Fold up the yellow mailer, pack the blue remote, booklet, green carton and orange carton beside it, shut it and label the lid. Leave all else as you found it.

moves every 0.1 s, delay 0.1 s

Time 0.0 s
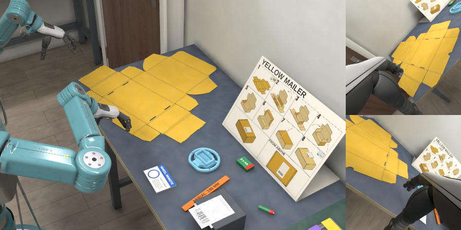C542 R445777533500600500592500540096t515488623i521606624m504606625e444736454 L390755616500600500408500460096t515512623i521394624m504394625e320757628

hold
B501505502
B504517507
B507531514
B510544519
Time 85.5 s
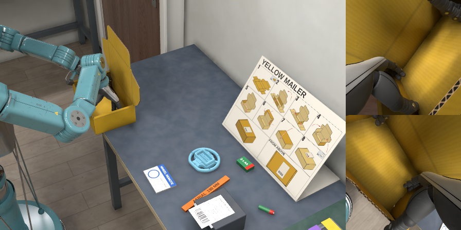C542 R432795571467584456578550537096t515490623i521605624m503606625e420748510 L421802621497599513406501466069t515495624i521412625m504410625e335754641

R503502499502498497500 L497515501
R501501502504497497500m490496500 L497514501t492496500i501502501
R501498503506496496500 Li502501501
R501494502507497493500m497499499 Lt494496500
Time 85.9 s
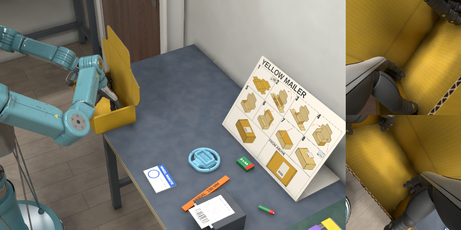C542 R431795572473588460576545548096t516490623i521605624m493603626e420749507 L421803620497599514406502466069t513495624i519412626m504410625e335754640

R501492501509497490500m500501499 Lt495496500
R501491500510497490500t500501500m502502500 Li503500500
R500492500509497492500t499497500m509503500 Lt496496500
R500496501t499496500m510503501 Li504499500
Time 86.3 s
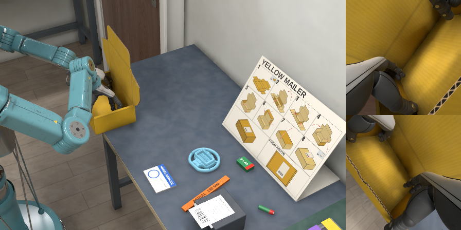C542 R432791572488596473578526557096t515490623i521605624m498605625e420751500 L421803620496599514406501466069t513495624i520412625m504410625e335754640

R500499501501500499500m508502500 Lt497496500
R500501501500500500500 Lt497497500
Lt497497500
R502499500501500500500t500503501i500493501m501496500 Lt497497500i504499500
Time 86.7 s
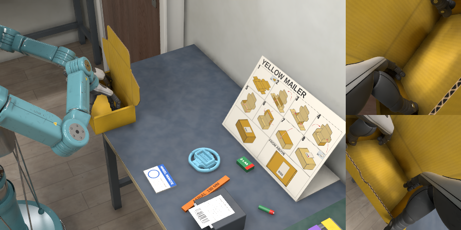C542 R431791572489596474578525557096t515488623i521605624m504606625e420751499 L421803620496599514406501466069t514495624i520412625m504410625e335754640

R503491500505501498500t500509501i500487501m500490500
R504484499508501496500t500514501i500486501m500488500 Lt498497500i504498501
R505481499510501495500t500513500i500495500m500488500
R508482499510501496500t500504500i500496500m500495500
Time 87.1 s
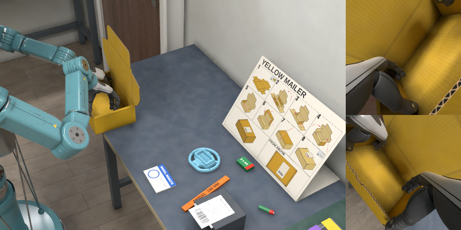C542 R433784572494599486580513559074t515503624i521592626m504592625e421751494 L421802620497599515406502466069t514495624i521412626m504410625e335754640

R517488500510501496500t500501500i500501500m500499500 Lt498498500
R524496500508502495500t500506500i500495500m500498500 Li503497500
R523503499507502496500t500501500i500501500m500499500
R517508499505501497500t500506500i500496500m500497500
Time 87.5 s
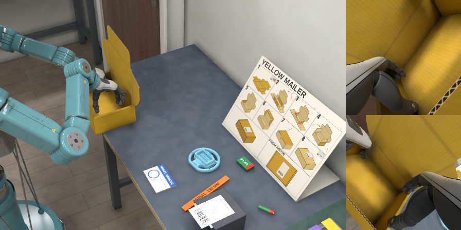C542 R441782572499600497582502558070t515506624i521589626m504591625e421750488 L421802620497599515406502466069t514495624i521412626m504410625e335754640

R510513499503500498500t500499500i500501500 Lt498498500
R504515500e498501494
R501519499t500499500i500501500 Lt499499500i502496499
R500523499
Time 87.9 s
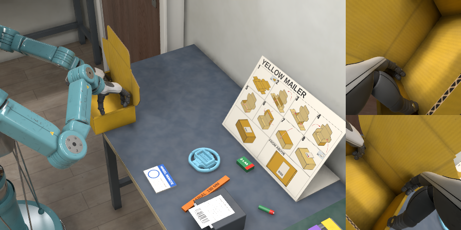C542 R443783572501600501582499558071t515503624i521589626m504588625e421750486 L421802620497599514406502466069t515494624i522411626m504410625e335754640

R500523498
R499522497499500500500t501503501m501502501
hold
R499522497t501504501m501503502
Rt501505501 Li502498501
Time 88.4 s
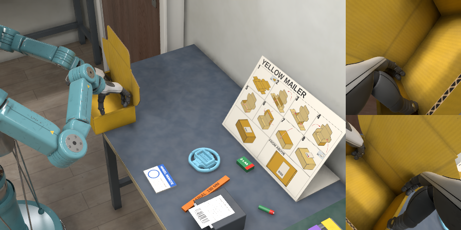C542 R444783573501600500582499557072t514502624i521589626m504588624e421750487 L421803620496599514406501466069t514494624i522410625m504410625e335754640

Rm501504502 Lt500500501
R499518497t502506501 L499510500
R499503496 L501498496i501498500
R499493497501500499500t502506501m501504502 L503488493500500500500t500501500i501499500
R498492501506501494500t500502500 L504486494500500493500t500502500
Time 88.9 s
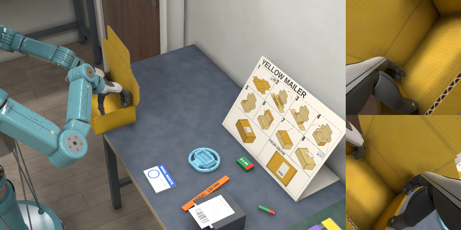C542 R443783572501600499582500557069t516506625i521589626m505591626e422750486 L421802619495599514406500466069t515494625i522409626m504410625e336754640

R495497504509501489500t499498500m500499500 L501491498499500487500i499502500
R494503506510501488500m499497499 L500496501498501485500
R496504508511501488500t499497500 L502497502498501484500
R497504507511501488500 L503498501499500484500t500501499
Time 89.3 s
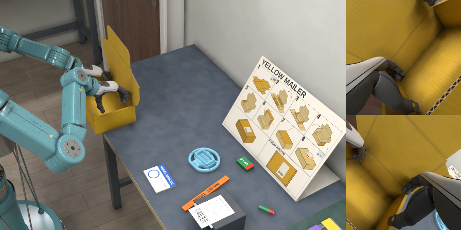C542 R442782574516598512582480555069t515506625i521589626m504590626e417754482 L422798619513598513407517466070t515495625i522410626m504410625e328756642

R497506506510501489500 L502498500499500484500
R500514506508501491500e490508496 L502498501498500485500
R503524506505501493500 L503499501498500487500
R507535505 L502500501500500492500e493502500
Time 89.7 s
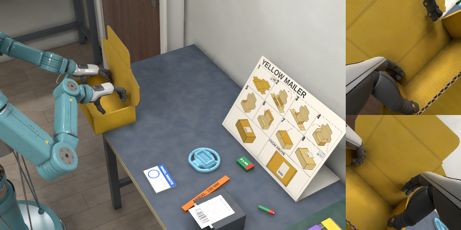C542 R443786578530592524578462550070t515504625i521589626m504589626e412758480 L424796619535593510413537466071t515496624i522410626m504410625e321759641

R514536504 L505501500
R527523503500499500500 L522500502
R539507504 L537501502499499500500
R545501504501499500500 L543501503
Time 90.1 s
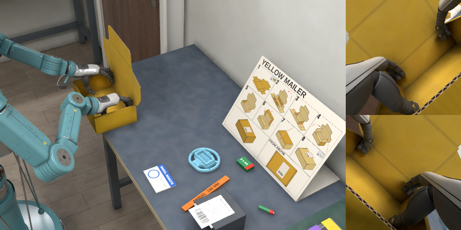C542 R454797580532591525577460550070t515504625i521589626m504589626e413758482 L433796620540591511416541465071t515496624i522410626m504411625e327759639

R545500504501498500500t500498500e518485508 L543500503500499500500
R544499503t500502500i500498500m500499500 L543499503500498500500
R544499503500499500500t500506500i500496500m500497500 L542500503
R542500504t501511500i500493500m500496499 L540501503500499500500e536486483
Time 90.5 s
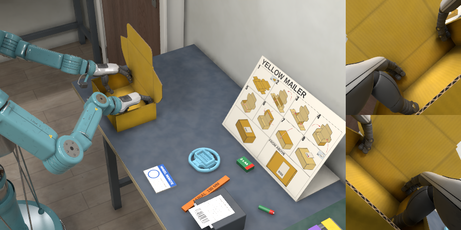C542 R473797581531591526576459551067t515506625i521588626m504588626e420752486 L452796621539591511416540463071t515496624i522410626m504411625e343756631

R537500505500499500500t500498500i500502500m500501500 L535500504
R527500507 L526500506
R516496506 L515496507
R503482502 L503482503
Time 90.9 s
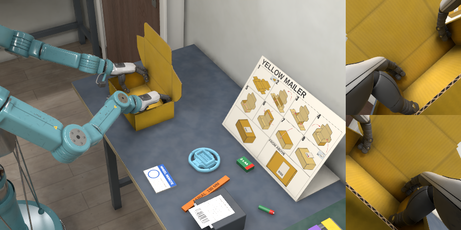C542 R485797584531591526575460552068t515506625i521589626m504588626e423748493 L463796623539591511416540463071t515496624i522410626m504411625e354750626

R495470496499501502500 L494470498499499501500
R494467491496503507500 L489467499496497507500
R495469489494505512500e517476493 L488469502493495512500
R495471488493505515500 L487471503492494514500
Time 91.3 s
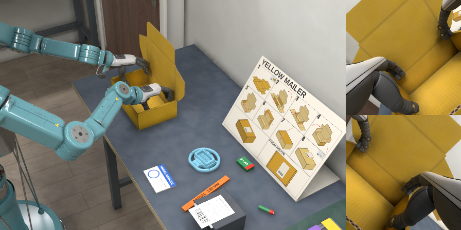C542 R483785581526594522579466551070t515504625i521589626m504589626e428741489 L460784623533594509415534459071t515496624i522410626m504411625e354747632

R496475489493504513500 L488475502493495513500e509482509
R497485493495502508500 L493485501496498508500
R498495498498501503500
R500500500 L500500500
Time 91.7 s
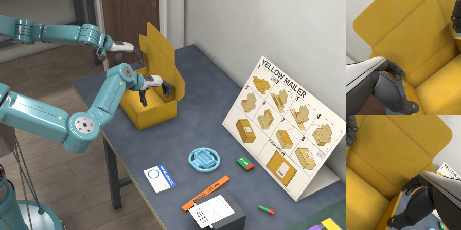C542 R481777577512598513586483548070t515504625i521589626m504589626e432735489 L456776624519598502414517452071t515496624i522410626m504411625e356742634

hold
hold
hold
R499500500 L499500500
R499500499 L498500500
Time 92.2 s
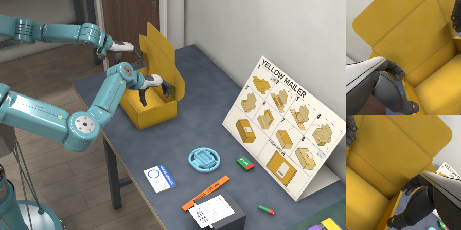C542 R481777577512598513586483548070t515504625i521589626m504589626e432736489 L456775623519598502414517452071t515496624i522410626m504411625e356742634

hold
hold
R504501478499499501500t500499500m500499500 L481498497500500501500
R508502455497498502500t500502500i500497500m500497500 L461495493499500502500
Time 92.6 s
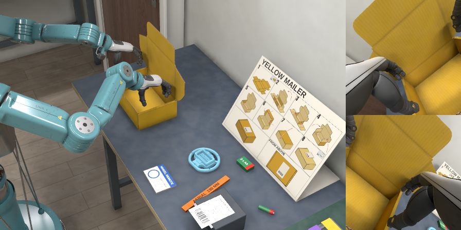C542 R481777576512598513586483549070t515504625i521589626m504589626e432735486 L454775623518598502414517452071t515496624i522410626m504411625e354743636

R510501444496498502500 L452493490
R510502445496498502500 L452493490499499502500
R510502446496498502500t500498500i500501500e495484458 L453494491e474507515
R510502446496498502500t500503500i500497500m500498500 L453494491499500502500
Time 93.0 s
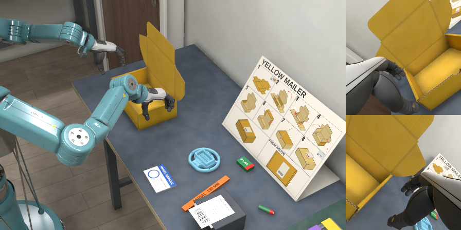C542 R485777553509599508585488552066t515506625i521587626m504586626e430730467 L434772619517599501414515451071t515496624i522410626m504411625e341748643

R510502445496498503500t500500499i500499500m500500499 L453494491499500503500
R510502446496497503500t500501500m500499500 L453494491499500503500
R510503446496498502500t500508500i500494500m500498500 L453494491499500503500
R510503446496498502500t500501500i500501500m500501500 L456495491499500503500
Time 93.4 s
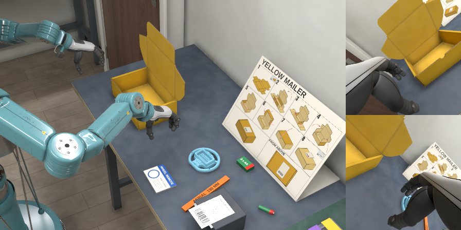C542 R490778526505600502583495556062t515508625i521584626m504585625e426723452 L412769615514599500413512451071t515496624i522410626m504411625e330750647

R510502446496498502500 L472497494e487499506
R509502449497498502500 L490499498
R506502468 L499500500
hold
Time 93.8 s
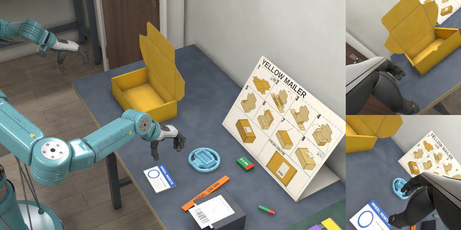C542 R493779507503600498581499558064t515508624i521586626m504586625e421718444 L404769613513599500413511451071t515496624i522410626m504411625e327750649

R500500500
hold
B501500500
B509501500
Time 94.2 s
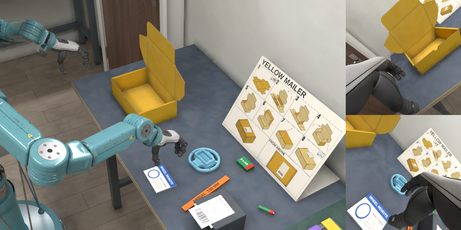C542 R493779506503600498581499558064t515508624i521586626m504586625e421718444 L404769614512599499413510451071t515496624i522410626m504411625e327750649

B522502500
R502502502499500501500 B537504499
B548505499
B554505499
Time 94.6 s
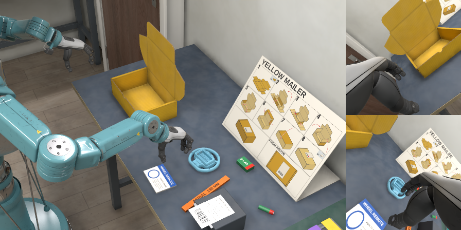C542 R503779513502600498582499558064t515507624i521586626m504586625e434718452 L414768620512599500413511451071t515496624i522410626m504411625e339750657

B554505500
B548505500
B537504499
B523502499
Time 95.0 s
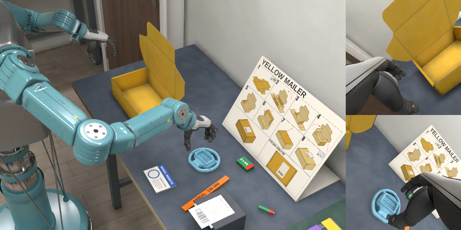C542 R522780526502600497582500558064t515507624i521586626m504586625e451718465 L434769634512599499413510451071t515496624i522410626m504411625e357750670

hold
hold
hold
hold
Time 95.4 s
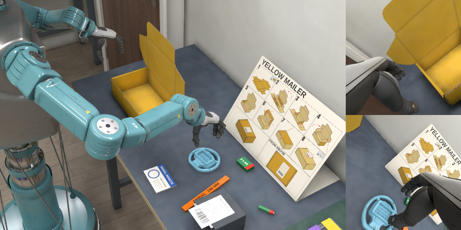C542 R525779527502600497582500558064t515507624i521586626m504586625e453718466 L436768635512599499413510452071t515496624i522410626m504411625e359750671

hold
hold
hold
R501515499500499500500t500503500i500498500m500497500
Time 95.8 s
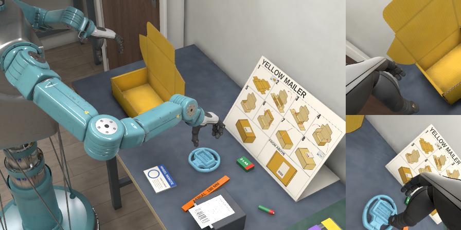C542 R525779528502600497582500558064t515507624i521586626m504586625e453718466 L436769635512599499413510452071t515496624i522410626m504411625e359750671

R502530499t500505500i500496500m500495500
R502536498501499500500m500495500
R502534498501498500500t500504500i500496500m500495500
R501528499t500504500i500495500m500495500
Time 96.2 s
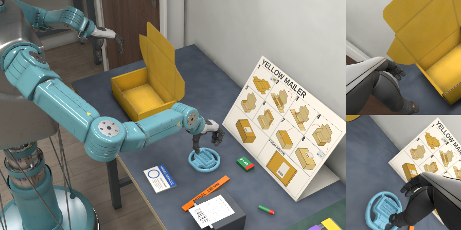C542 R526793527502600498580500560055t515512624i521582626m504581625e453723469 L436769635512599499413510452071t515496624i522410626m504411625e359750671

R500520500t500504500m500495500
R500510500t500504500i500495500m500495500
Rt500504500i500495500m500495500
Rt500504500i500494500m500495500
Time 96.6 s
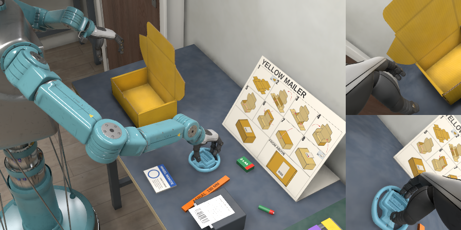C542 R526798527502600498580499560046t515516625i521577626m504576625e453726470 L436769635512599499413510452071t515496624i522410626m504411625e359750671

Rt500499500i500494500m500501500
Rt500506499i500496499m500499499
Rt500508499
Rt501510499i500496499m500497500
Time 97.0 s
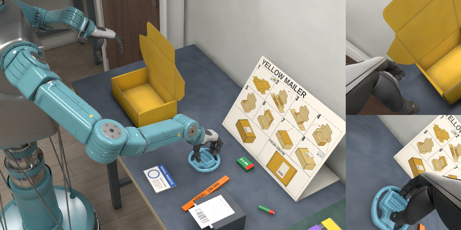C542 R526798527502600498580499560044t515516624i521574626m504574625e453726470 L436769635512599499413510452071t515496624i522410626m504411625e359750671

Rm500497500
Rt501507499
R500502500500500500500t500508499i500496499m500496499
Rt500509499i500496500m500495499
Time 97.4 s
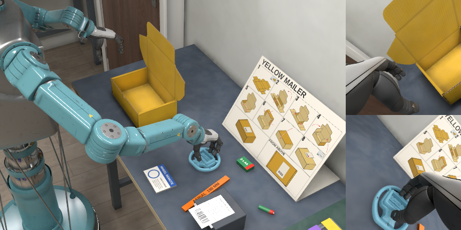C542 R526798527503600499580499560039t515518624i521571625m504574625e453726470 L436769635512599499413510452071t515496624i522410626m504411625e359750671

hold
Rt500512498i500494499m500494499
Rt500513498i500493499m500493499
Rt501514497m500493498
Rt501516497i500492498
hold
Rt501517497i500491498m500492498
R500501499t501519496i500490498
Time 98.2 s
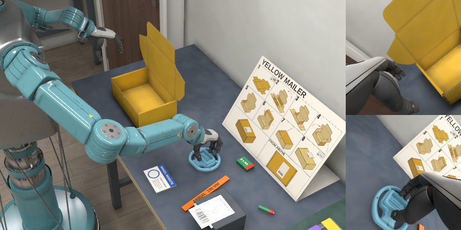C542 R526798527503600499580499560039t515519624i521571625m504573626e453726470 L436769635512599499413510452071t515496624i522410626m504411625e359750671

R500496499
R500486500
R500468501i499488497m500491497
R500454500
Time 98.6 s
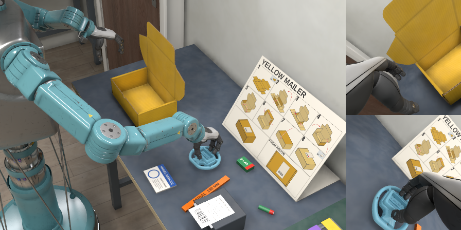C542 R526791527502600498580499560038t515520624i521571625m504574626e453723468 L436769635512599499413510452071t515496624i522410626m504411625e359750671

R501448500
R497452502
R483470514500501500500
R468489527500502500500
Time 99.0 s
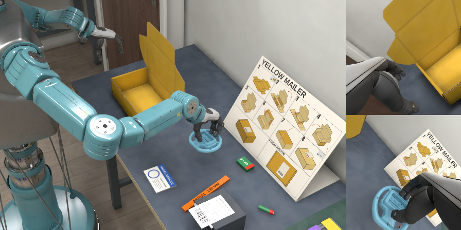C542 R523773529503600498580499559038t515520624i521571625m503574626e452716464 L436769635512599499413510452071t515496624i522410626m504411625e359750671

R461499533500502501500
R460501533500502501500e502502503
R460501533500502500500
R460500533500502500500
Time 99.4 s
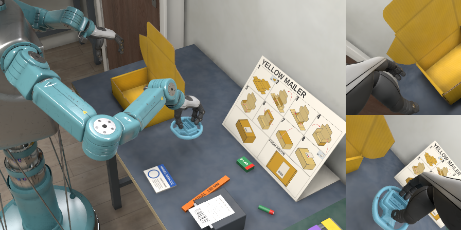C542 R504772545503600498583499556038t515520624i521571625m503574626e452717465 L436769635512599499413510452071t515496624i522410626m504411625e359750671

R460500533500502501500
R461500534500502501500
R466500538
R472500543500502500500
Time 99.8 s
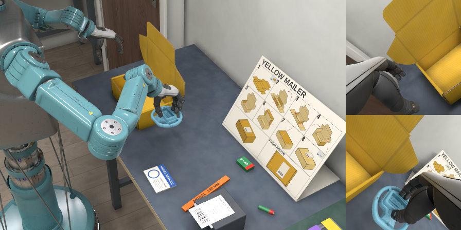C542 R489772558502600498584499554038t515520624i521571625m503574626e456725473 L436769635512599499413510452071t515496624i522410626m504411625e359750671

R476500546500502500500t500519496m501490497
R478500547500502500500e513519547
R478500547e511515550
R478500547500502500500e508514552
